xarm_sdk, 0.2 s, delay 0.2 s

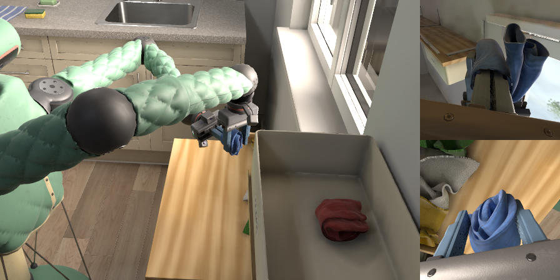R 679 277 212, -1 1 -100, -61 -79 0, 55. L 654 286 217, 79 -61 5, 59 78 21, 3. Camera 897 -750 933, -23 79 -56, 96 29 3
right.set_servo_cartesian([678.6, 277.1, 211.5, -179.9, 1.0, -37.5])
right.set_gripper_position(422)
left.set_servo_cartesian([654.0, 285.6, 217.1, 76.0, 77.7, 38.6])
left.set_gripper_position(26)

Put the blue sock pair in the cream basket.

right.set_servo_cartesian([676.3, 272.7, 209.9, -180.0, 1.1, -37.5])
right.set_gripper_position(283)
left.set_servo_cartesian([654.1, 285.3, 216.4, 75.7, 77.3, 38.4])
left.set_gripper_position(0)
